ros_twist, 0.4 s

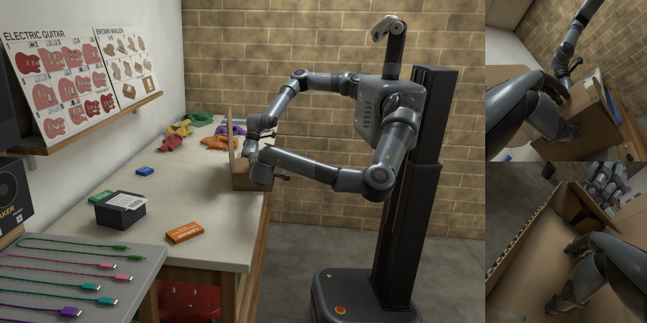R 570 -44 857, 12 0 -99, 16 99 2, 96, tips 18 -8 123, 28 101 125, 6 107 125, -18 107 121. L 534 109 928, 6 -66 -75, -5 75 -66, 52, tips 17 -13 124, 27 -81 124, 6 -81 124, -16 -81 121. Base. Camera 589 1388 1465, 1 -93 -37, -100 -1 2

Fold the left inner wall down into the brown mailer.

right_twist: {linear: {x: 0.000, y: 0.000, z: 0.000}, angular: {x: 0.00, y: 0.00, z: 0.00}}
right_gripper: {position: 0.080}
right_thumb: {thumb_x: 0.000, thumb_y: 0.000, thumb_z: 0.000}
right_index: {index_x: 0.000, index_y: 0.000, index_z: 0.000}
right_middle: {middle_x: 0.000, middle_y: 0.000, middle_z: 0.000}
right_ring: {ring_x: 0.000, ring_y: 0.000, ring_z: 0.000}
left_twist: {linear: {x: -0.002, y: -0.010, z: -0.003}, angular: {x: 0.26, y: 0.03, z: -0.03}}
left_gripper: {position: 0.052}
left_thumb: {thumb_x: 0.000, thumb_y: 0.000, thumb_z: 0.000}
left_index: {index_x: 0.001, index_y: 0.003, index_z: 0.000}
left_middle: {middle_x: 0.000, middle_y: 0.000, middle_z: 0.000}
left_ring: {ring_x: 0.000, ring_y: 0.000, ring_z: 0.000}
cmd_vel: {linear: {x: 0.000, y: 0.000}, angular: {z: 0.000}}
